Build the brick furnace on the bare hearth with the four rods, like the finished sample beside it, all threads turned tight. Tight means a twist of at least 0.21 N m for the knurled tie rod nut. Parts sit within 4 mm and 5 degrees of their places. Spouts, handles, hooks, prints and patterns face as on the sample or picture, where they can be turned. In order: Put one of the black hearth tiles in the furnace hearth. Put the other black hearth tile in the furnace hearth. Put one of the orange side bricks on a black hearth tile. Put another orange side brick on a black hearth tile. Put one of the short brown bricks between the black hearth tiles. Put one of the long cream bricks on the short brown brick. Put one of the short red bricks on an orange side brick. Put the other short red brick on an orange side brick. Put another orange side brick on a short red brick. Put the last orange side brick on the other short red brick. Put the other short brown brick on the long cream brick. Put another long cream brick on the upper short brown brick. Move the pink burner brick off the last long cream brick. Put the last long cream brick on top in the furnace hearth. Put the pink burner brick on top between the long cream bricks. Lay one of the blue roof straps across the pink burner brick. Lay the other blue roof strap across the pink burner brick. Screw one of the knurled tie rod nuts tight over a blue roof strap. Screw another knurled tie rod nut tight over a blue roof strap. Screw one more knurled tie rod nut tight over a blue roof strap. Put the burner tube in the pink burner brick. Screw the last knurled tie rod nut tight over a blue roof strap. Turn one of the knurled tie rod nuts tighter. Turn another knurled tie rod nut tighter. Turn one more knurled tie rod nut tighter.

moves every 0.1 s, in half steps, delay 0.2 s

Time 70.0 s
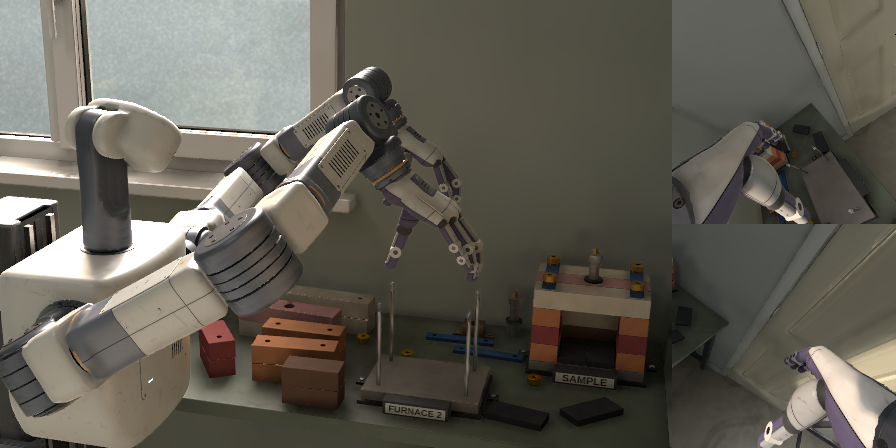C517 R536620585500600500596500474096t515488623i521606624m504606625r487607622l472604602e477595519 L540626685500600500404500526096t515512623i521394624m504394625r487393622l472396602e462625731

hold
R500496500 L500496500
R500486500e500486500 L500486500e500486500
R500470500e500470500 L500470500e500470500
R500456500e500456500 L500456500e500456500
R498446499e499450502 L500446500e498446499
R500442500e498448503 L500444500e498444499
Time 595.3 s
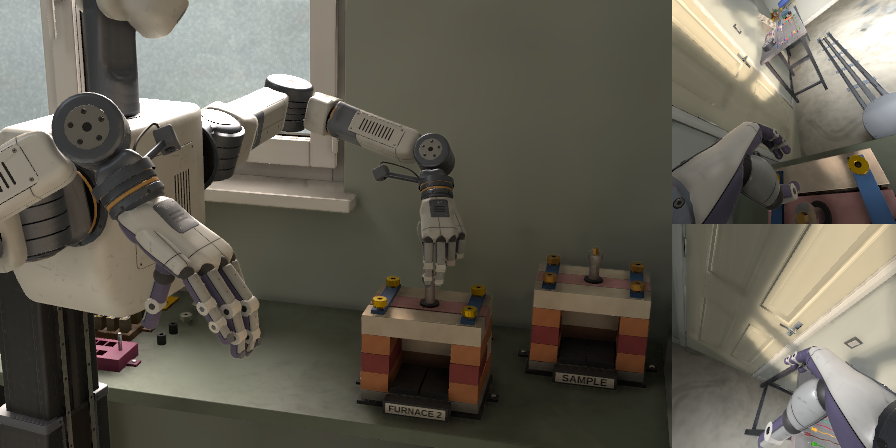C517 R467601485500600500591500459096t515488623i521606624m504606625r487607622l472604602e373591477 L545658679500600500491500600040t515481624i524426625m506426625r490460566l479460559e476591739

L471500507498460499500
L473498509500460500500
L473498509500460500500
L470500509500460500500
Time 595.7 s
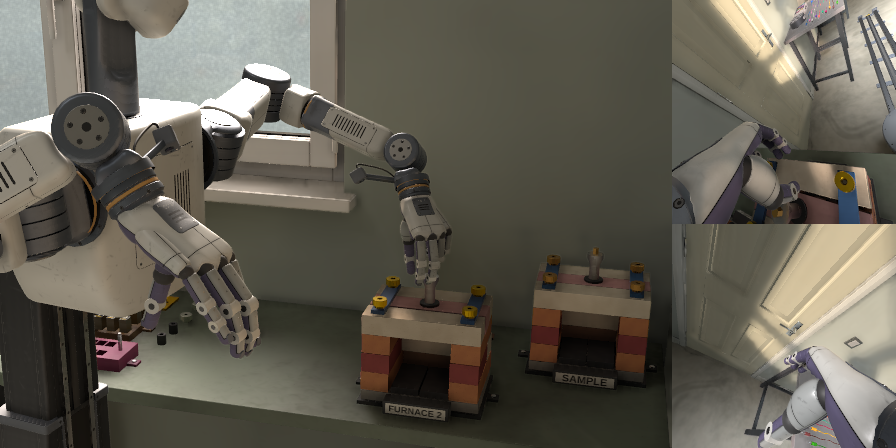C517 R467601485500600500591500459096t515488623i521606624m504606625r487607622l472604602e373591477 L539658681500600500464500593040t515481624i524426625m506426625r490460566l479460559e465586742

L471502507500460500500
L471504507500458500500
L471506507500458500500
L471506507500460500500e471462493
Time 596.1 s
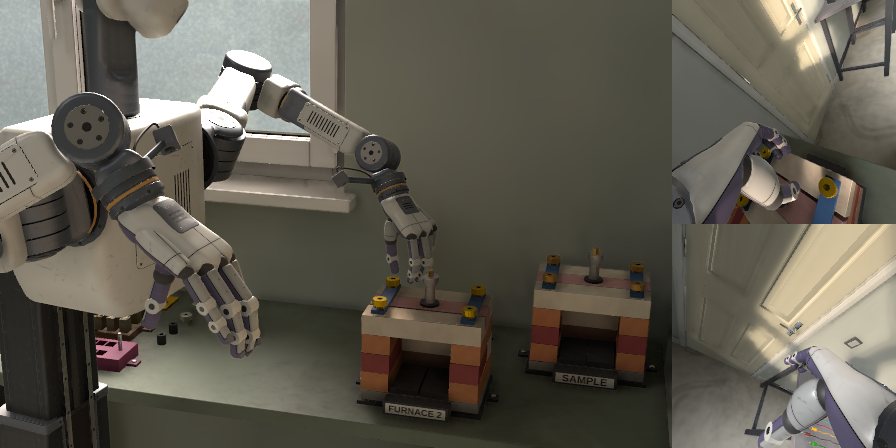C517 R467601485500600500591500459096t515488623i521606624m504606625r487607622l472604602e373591477 L533658682500600500439500580040t515481624i524426625m506426625r490460566l479460559e456580742

L471508507500460500500e470474495
L470510509500460500500
L473510509500460500500
L478512507500468500500
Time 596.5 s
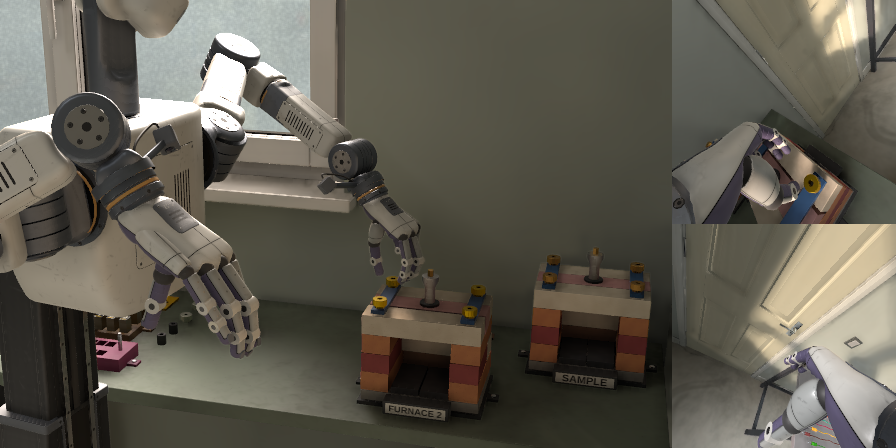C517 R467601485500600500591500459096t515488623i521606624m504606625r487607622l472604602e373591477 L527659684500600500420500559040t515481624i524426625m506426625r490460566l479460559e450572741

L488520504500480500500
L496522502
L500514500500496500500
hold
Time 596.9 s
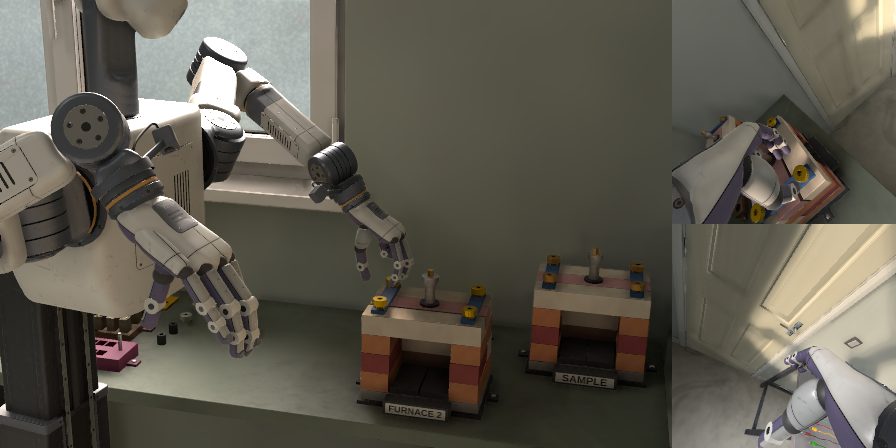C517 R467601485500600500591500459096t515488623i521606624m504606625r487607622l472604602e373591477 L523662685500600500409500541040t515481624i524426625m506426625r490460566l479460559e444575742

L500500500500500500500
hold
hold
L500512500i500499500
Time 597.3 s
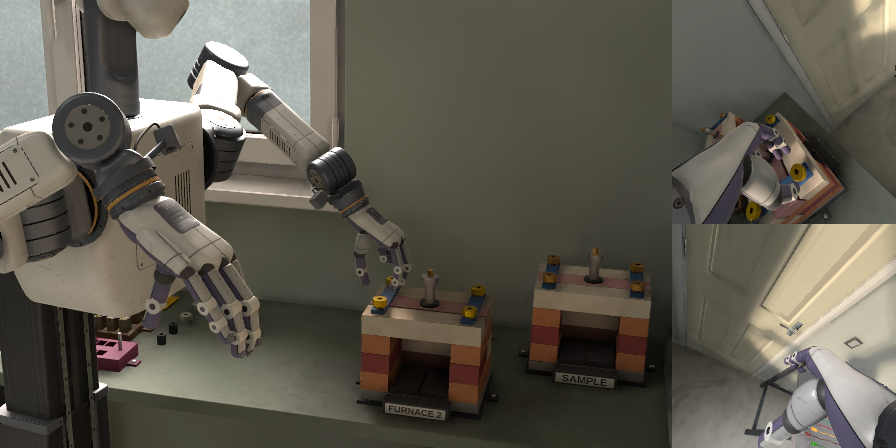C517 R467601485500600500591500459096t515488623i521606624m504606625r487607622l472604602e373591477 L523664685500600500408500539040t515481624i524426625m506426625r490460566l479460559e444577742

L500524500t500493499i499503500m500503500r500500499
L500532500t500498500i500502500m500502500r500500501
L500534500t501491499i499504500m500504500r500500499l500500499
L500532500t500501500i500499500m500499500r500500501l500501500
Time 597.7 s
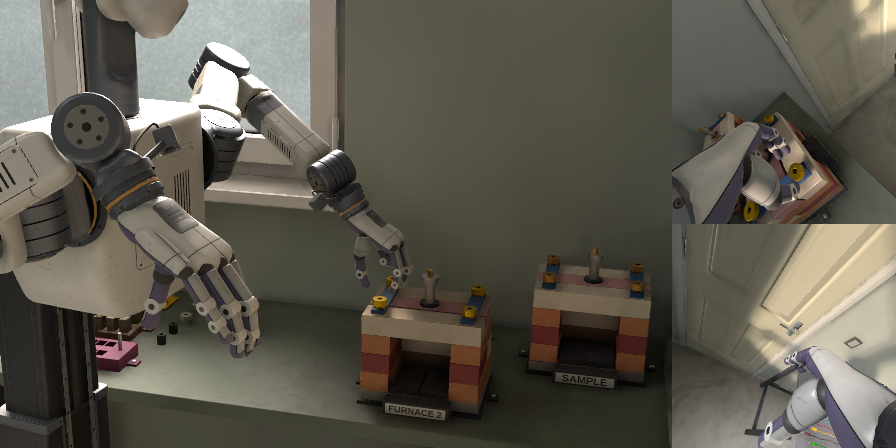C517 R467601485500600500591500459096t515488623i521606624m504606625r487607622l472604602e373591477 L523666685500600500408500540039t515480624i524426625m506426625r490460566l479460559e445578742

L500528500i500499500m500500501
L500516500t499504501
L500506500
hold
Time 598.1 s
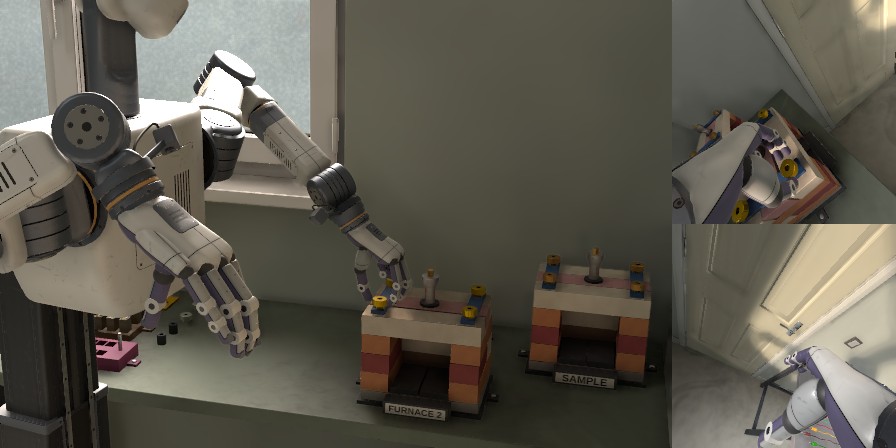C517 R467601485500600500591500459096t515488623i521606624m504606625r487607622l472604602e373591477 L523672685500600500408500539034t515476624i523428625m506428625r490460566l479461559e448582743

hold
Lt500494500i500504501m500506500
hold
Lt500494500i500505500m500506499
Lt500495500i500507500m500506500
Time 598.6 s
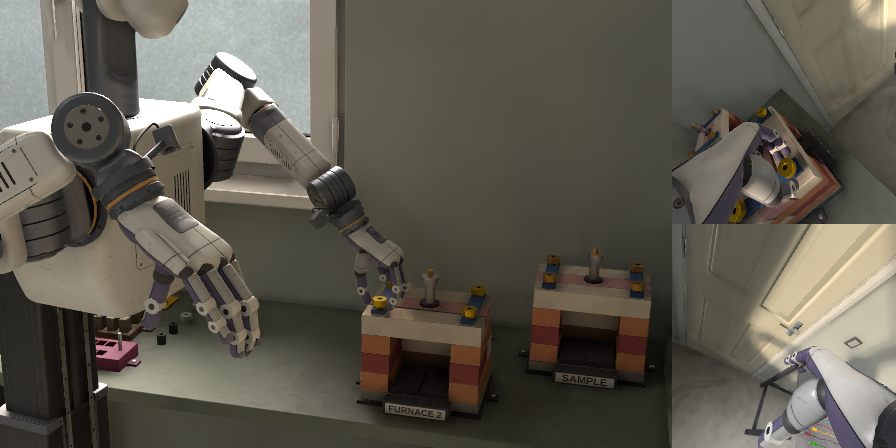C517 R467601485500600500591500459096t515488623i521606624m504606625r487607622l472604602e373591477 L523673685500600500408500540034t515477625i524428625m506429626r490460566l479461559e448582743

Lt500500499i500507500m500506500
Lt500501500i500506500m500501500
Lt500498499i500502499m500503498
Lt502483496i499507497m499508496r500500498l500499499
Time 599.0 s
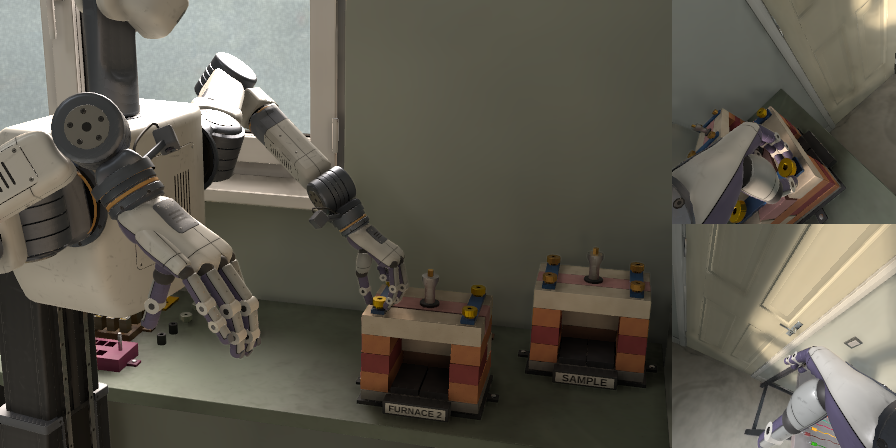C517 R467601485500600500591500459096t515488623i521606624m504606625r487607622l472604602e373591477 L523673685500600500408500540023t515473625i524436626m507436627r490460566l479461559e448582743

Lt503471490i498512495m499514494r500500497l501500497
Li498513496l501499497
Lr500500497
Lt503475491r500500497l501500498
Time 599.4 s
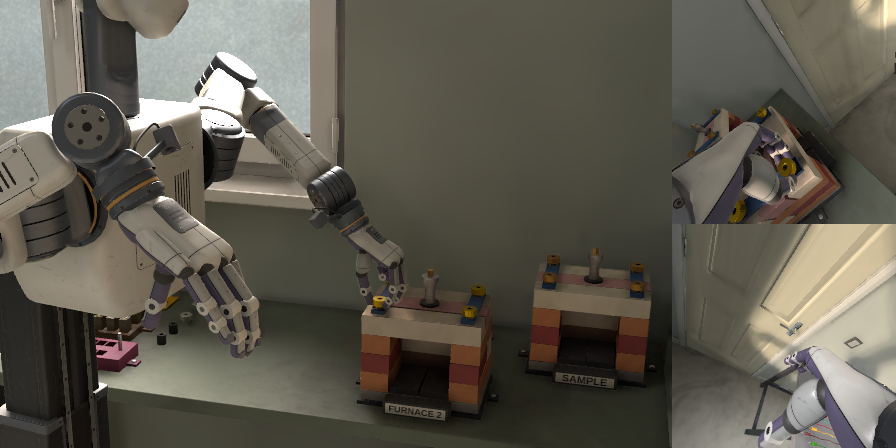C517 R467601485500600500591500459096t515488623i521606624m504606625r487607622l472604602e373591477 L523673685500600500408500540019t515471624i524437625m506436625r490460565l479461558e448582743

Ll500500498
Lr500500497l500500498
hold
Lr500499497l500499498
hold
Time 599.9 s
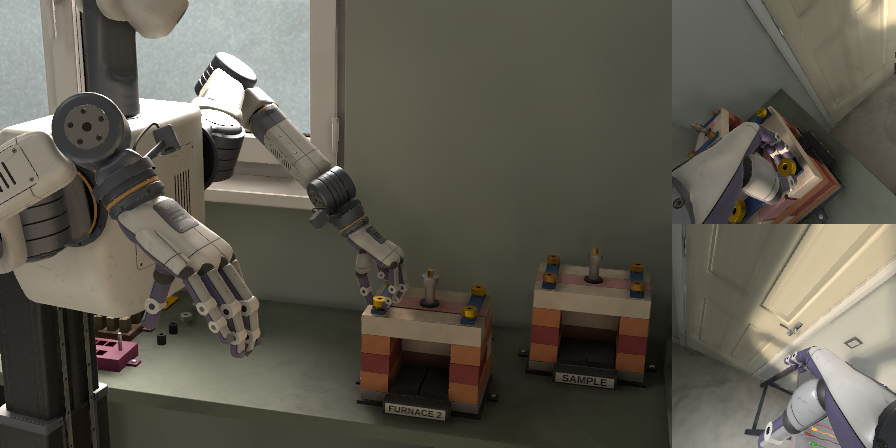C517 R467601485500600500591500459096t515488623i521606624m504606625r487607622l472604602e373591477 L523673685500600500408500540019t515471624i524437625m506436625r490460560l479460554e448582743

hold
Lr500499498l500499498
L500500500500502500500
L500500500500506500500
L500500500502520501500r499499499
L500500500502530501500
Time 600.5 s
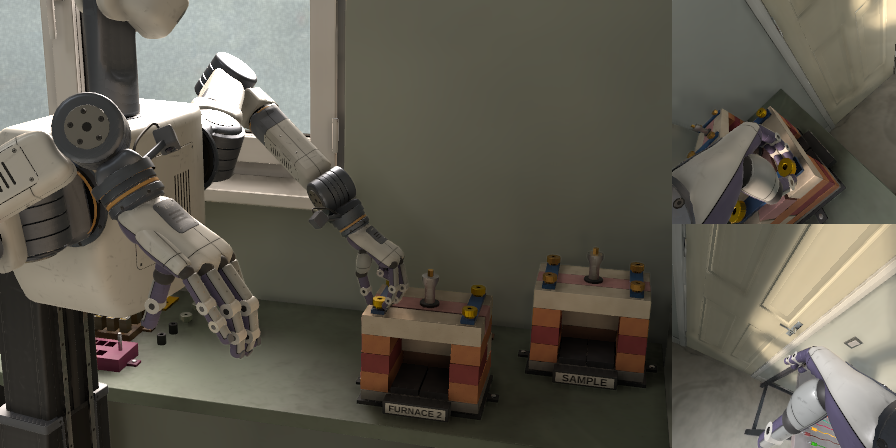C517 R467601485500600500591500459096t515488623i521606624m504606625r487607622l472604602e373591477 L523673685500600500409500540019t515471624i524437625m506437625r490459557l478459551e448582743

L500500500500532500500e535452490
L498500499500528500500e534460489
L498500499500526500500e535462487
L498500499499524502500e539460485
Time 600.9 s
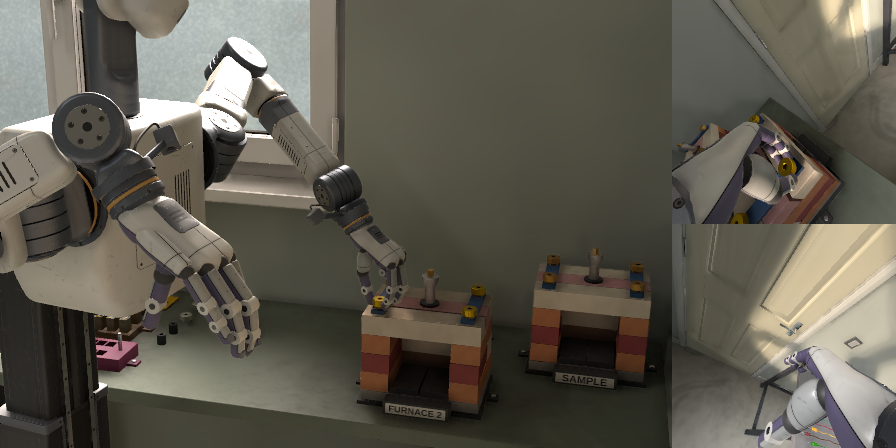C517 R467601485500600500591500459096t515488623i521606624m504606625r487607622l472604602e373591477 L523673685500600500418500557019t516471624i524437625m506437625r490458556l478458551e453575742

L500500500500522500500t501473490i497514495m500514495r500499500
L502500501500522500500t502470488i497516494m500515494e515490495
L500500500500524500500t501475491i498513495m500513495
L500500500500526500500e482534512
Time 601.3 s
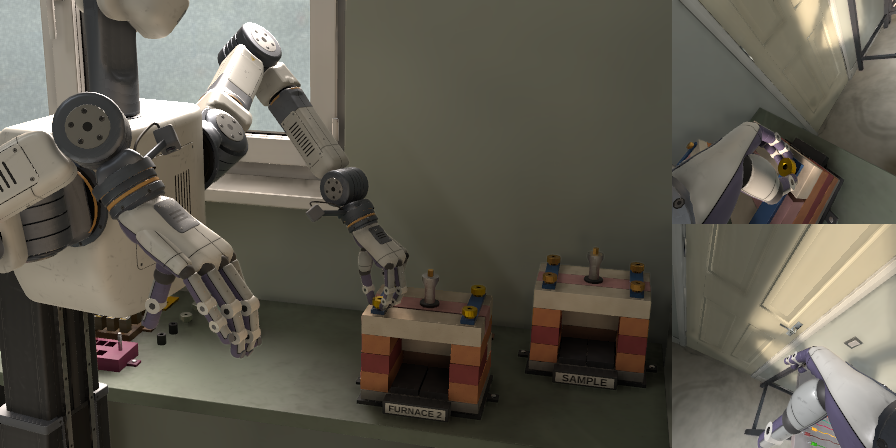C517 R467601485500600500591500459096t515488623i521606624m504606625r487607622l472604602e373591477 L523673685500600500428500569019t516471624i524437625m506437626r490458556l478458551e460568739

L500500500500540500500t501473490i498513495
L500502500500558500500t501474491
L500500500500576500500t501473490
L500500500500588500500t501470488i497515495m499514494
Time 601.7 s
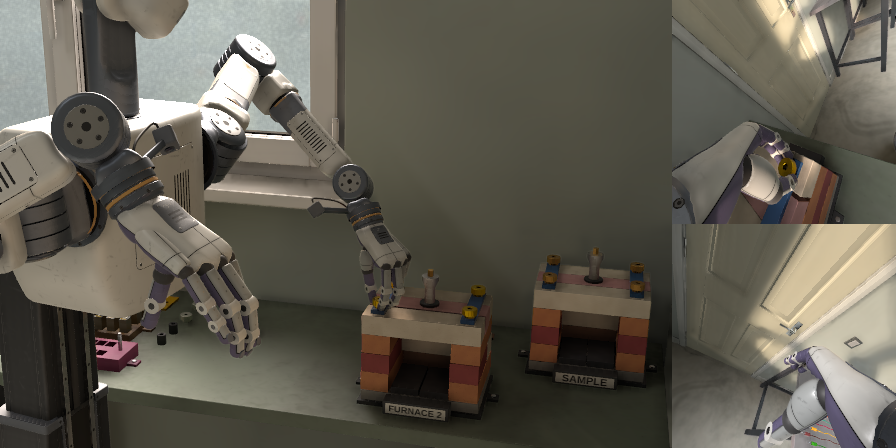C517 R467601485500600500591500459096t515488623i521606624m504606625r487607622l472604602e373591477 L523673685500600500441500580019t516471624i524437625m506437626r490457556l478458551e458574741

L500500500500594500500t501474491i498513496m499513495
L500500500500596500500t501473490
L500500500500598500500t501470488i497515494m500514493
L500500500502600501500t500467486i497517494m500516493
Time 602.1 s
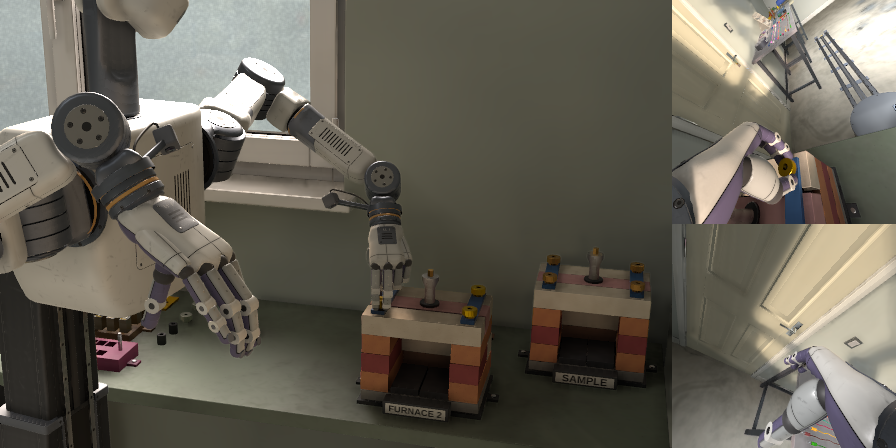C517 R467601485500600500591500459096t515488623i521606624m504606625r487607622l472604602e373591477 L523673685500600500493500600019t516471624i524437625m505437626r490457556l478458551e462585742

L500500500502594501500t500465484i497519493m500516492
L498500499502572501500t498465484
L497500501500548500500
L497500501500526500500t495465484i497520492m500514493
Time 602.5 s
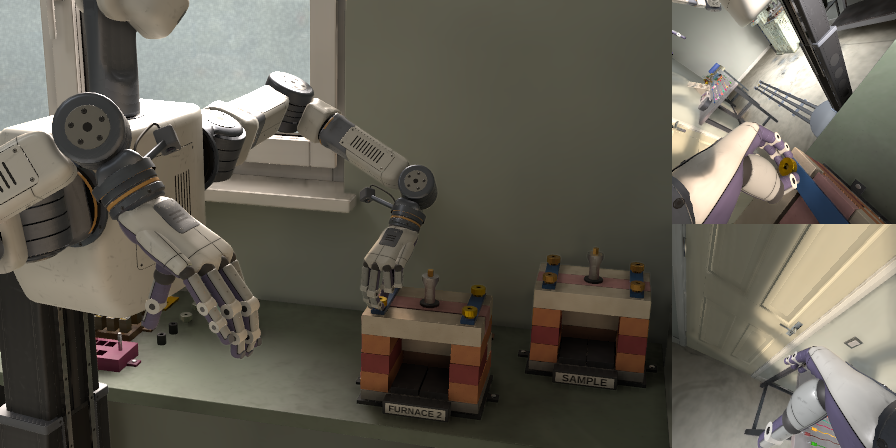C517 R467601485500600500591500459096t515488623i521606624m504606625r487607622l472604602e373591477 L523673685500600500556500583018t519471624i524437626m505439625r490457556l478458551e476591739

hold
Lt493466484
hold
hold
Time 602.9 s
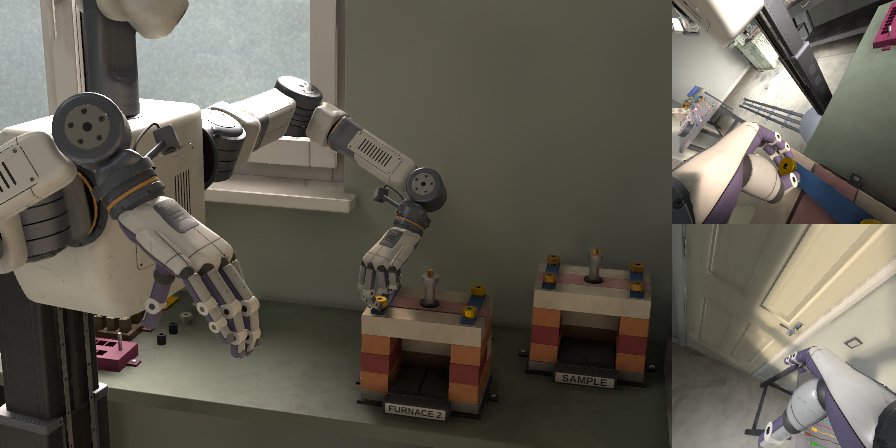C517 R467601485500600500591500459096t515488623i521606624m504606625r487607622l472604602e373591477 L523673685500600500573500568017t521470624i525437625m504439625r490457556l478458551e481593738

L498498499500510500500t492466485m501515493
L498498499500520500500
L498500499500528500500
L498500499502532501500t491466485
L498498499502524501500
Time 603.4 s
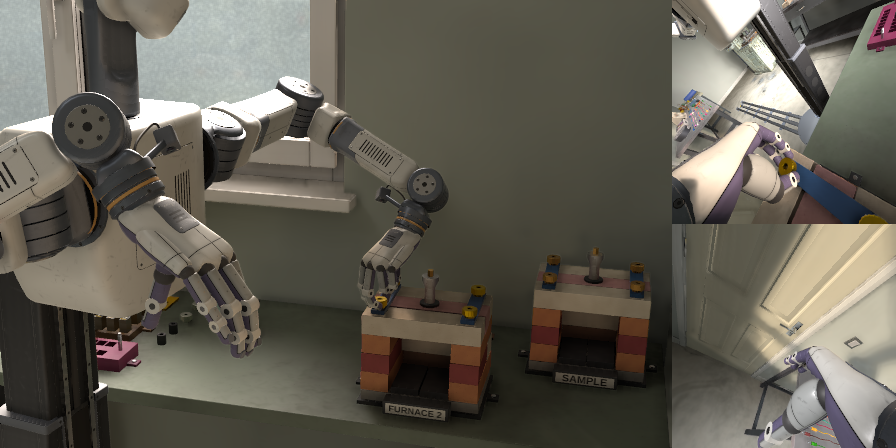C517 R467601485500600500591500459096t515488623i521606624m504606625r487607622l472604602e373591477 L523673685500600500577500564017t520470624i525437625m504439625r490457556l478458551e482593737

Lt489466484i496518493
hold
L502500497498502499500
hold
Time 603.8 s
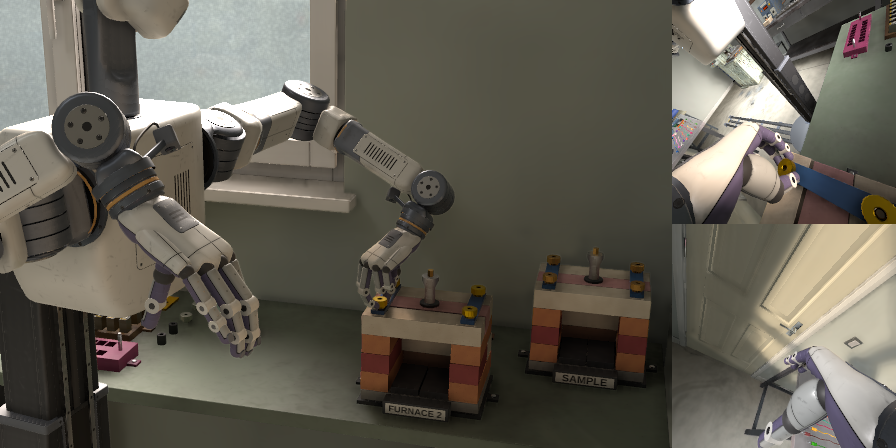C517 R467601485500600500591500459096t515488623i521606624m504606625r487607622l472604602e373591477 L522673686499600500585500552016t520470624i524439625m504438625r490457556l478458551e485594736

hold
Lt495477492i499511497m501512495
Lt498494499i500503499m501503499
Lt500502500i500499500m500499500
Lt499503500i499496500m499496500
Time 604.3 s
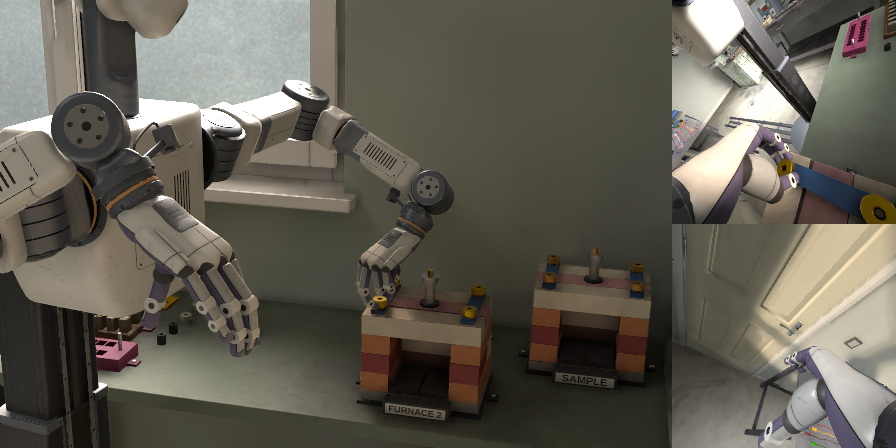C517 R467601485500600500591500459096t515488623i521606624m504606625r487607622l472604602e373591477 L522673686500600500585500552017t519470624i523439625m504438625r490457556l478458551e485594736

Lt498506500i499494500m499493500r500500501l500500501
Lt495506500i500491500m501492500r500501502l500500503
Lt495505500i501494500m502495500r500502506l500501503
Lt497501500i501497500r500501504l501502505
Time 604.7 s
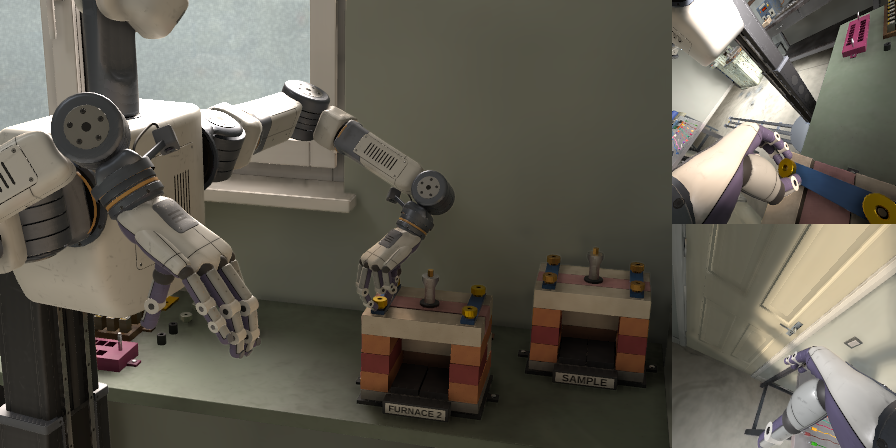C517 R467601485500600500591500459096t515488623i521606624m504606625r487607622l472604602e373591477 L523673685500600500586500551025t520475624i523435625m504434626r490457556l478458551e485594736

Lm501500500l501501503
Li500501500m501500500r500502503
L500500500500494500500r500502503l500500502
L500500500500472500500r500501503
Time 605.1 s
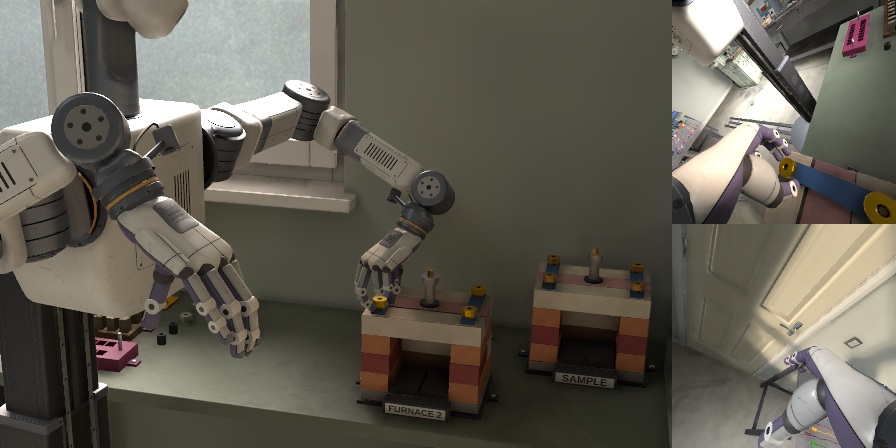C517 R467601485500600500591500459096t515488623i521606624m504606625r487607622l472604602e373591477 L523673685500600500586500551035t516478624i524429625m505429626r490459561l478460555e485594736

L500500500500450500500r500500502
L499500502500440500500l500500501
L499500502500440500500r500499501
L499500502500448500500l501500501
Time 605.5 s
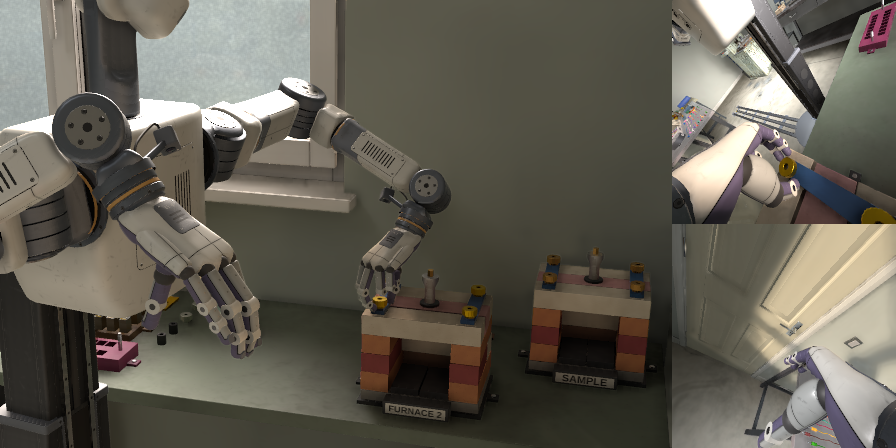C517 R467601485500600500591500459096t515488623i521606624m504606625r487607622l472604602e373591477 L523673685500600500576500565033t516478624i524430625m506429626r490460565l478460558e482593737

L500500500500458500500
L501500498500476500500
Ll500501501
hold
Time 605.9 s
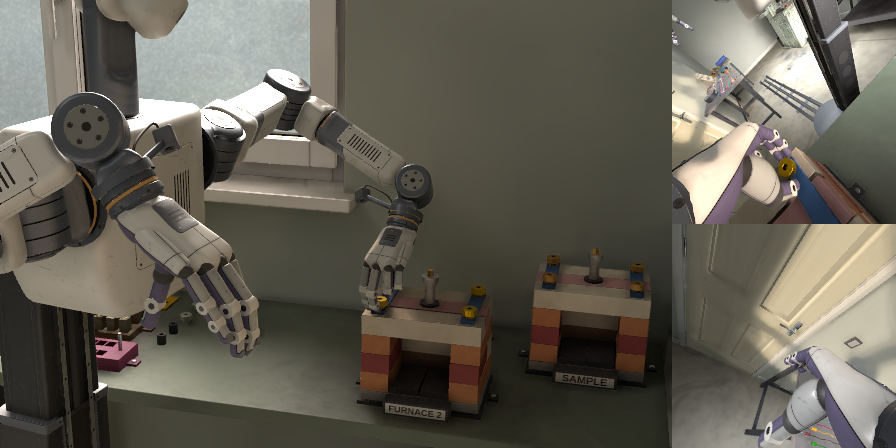C517 R467601485500600500591500459096t515488623i521606624m504606625r487607622l472604602e373591477 L523673685500600500550500587033t516478624i524430625m506429626r490460566l479460559e475589740

hold
Lt499495500i500505500m500506500
hold
Lt500495500i500505500m500506500
Lt500495500i500505500m500506500
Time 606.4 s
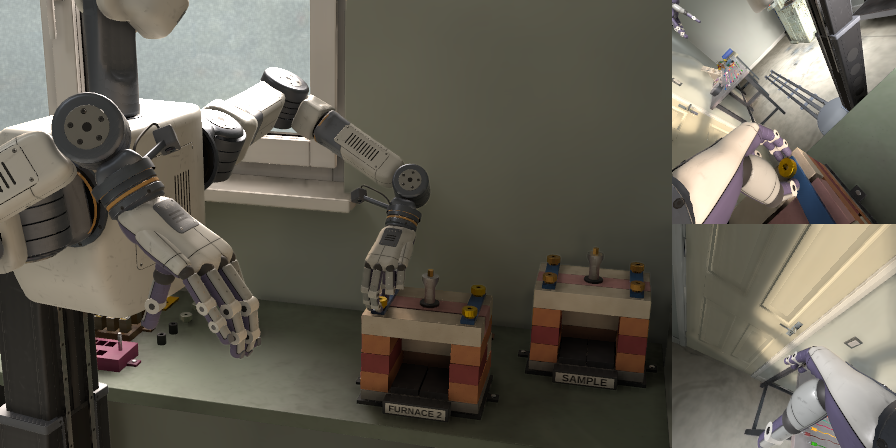C517 R467601485500600500591500459096t515488623i521606624m504606625r487607622l472604602e373591477 L523673685500600500544500590031t515477625i524431625m506430626r490460566l479461560e474589740

Lt500500499i500505500m500506500
Lt500497499i500501500m500502499
Lt501482495i499507498m500507496r500500498l500499498
Lt503469489i498513495m499513493r500500497l501500497
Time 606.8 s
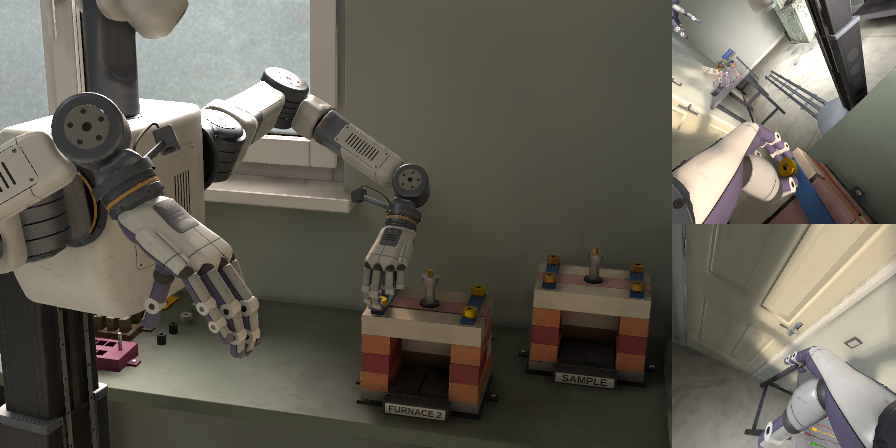C517 R467601485500600500591500459096t515488623i521606624m504606625r487607622l472604602e373591477 L523673685500600500544500590022t515474625i524436626m506437626r490460566l479461560e474589740

Lt504463484i497517493m499517491l501499497
Lt504465485m499517492r500500497l501499497
Lt505465485i497517494m499518492r500500497
Ll500500498
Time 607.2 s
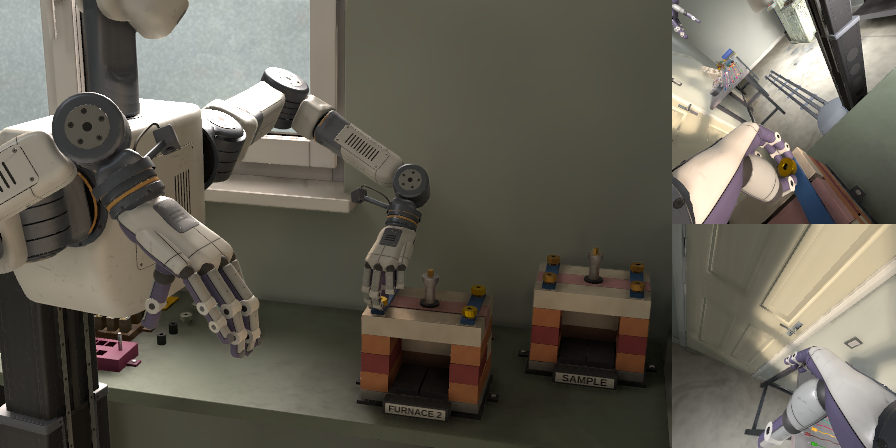C517 R467601485500600500591500459096t515488623i521606624m504606625r487607622l472604602e373591477 L523673685500600500544500590019t515471624i524437625m506437625r490460563l479461557e474589740

Lr500500497l500500498
hold
Lr500499497l500499498
hold
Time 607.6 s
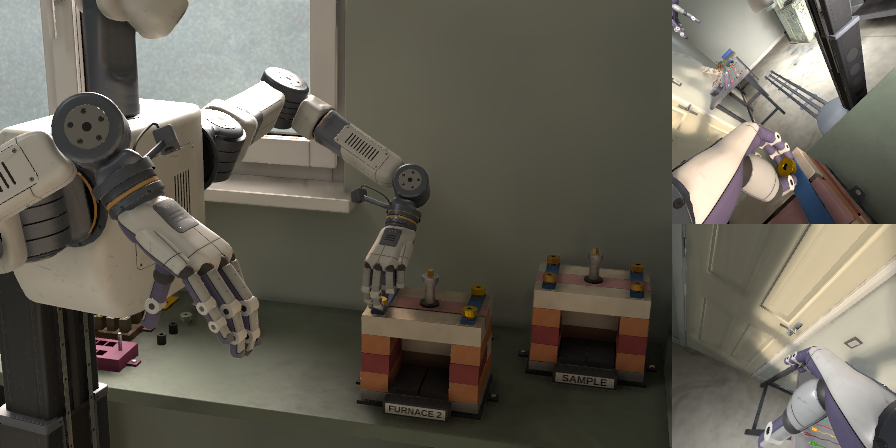C517 R467601485500600500591500459096t515488623i521606624m504606625r487607622l472604602e373591477 L523673685500600500544500590018t515471624i524437625m505438625r490460560l479460554e474589740

L500500500500508500500
L500500500500536500500i497517493r500499498l500499498
L501500498500558500500
L501500498500560500500
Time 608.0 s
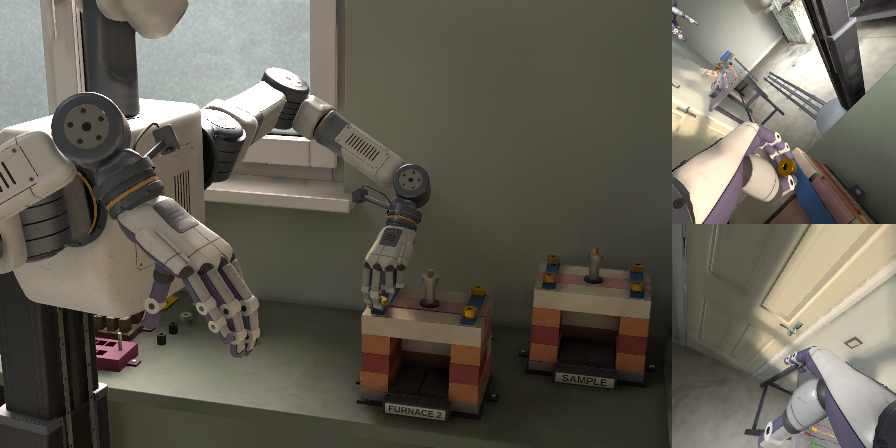C517 R467601485500600500591500459096t515488623i521606624m504606625r487607622l472604602e373591477 L523673685500600500548500588018t515471624i524437625m505438625r490459557l478459552e474589740

L500500500500546500500t500465484i497518493m501515492r499498499
L499500502500524500500
Lt495466485i497520492m501513493
hold
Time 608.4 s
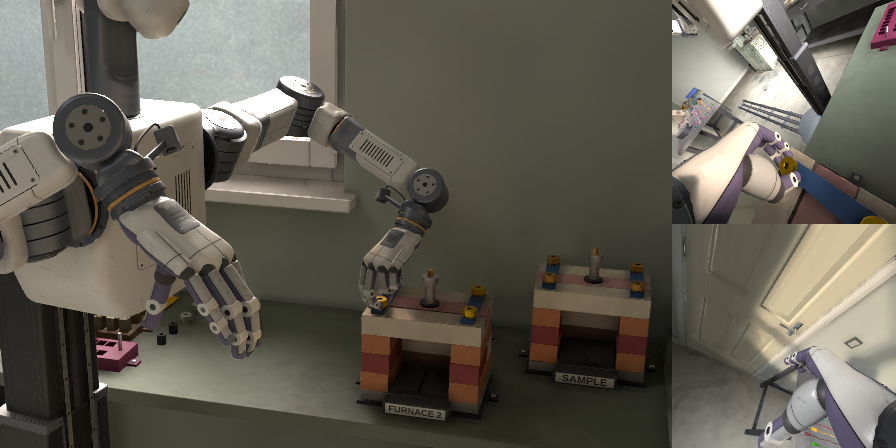C517 R467601484500600500591500459096t515488623i521606624m504606625r487607622l472604602e373591477 L523673685500600500576500565017t522470624i524436625m505440625r490457556l478458551e482593738

Lt493466485
hold
L497500505502510501500t492466485m499513494
L497500505502522501500
L498500503500528500500t491466485
L498500503500530500500
